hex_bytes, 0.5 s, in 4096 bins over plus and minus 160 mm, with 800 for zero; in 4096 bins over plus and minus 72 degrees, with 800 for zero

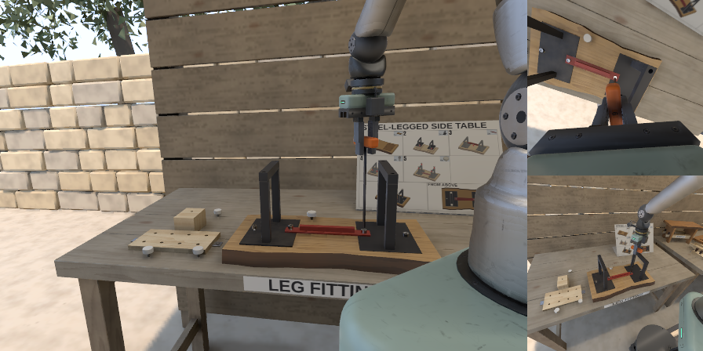R 225 116 738, 1 100 0, 97 -1 24, 19. Camera 355, -1 22 98, 100 4 0

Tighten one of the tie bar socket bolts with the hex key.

80B80D7F67FD802180E8E
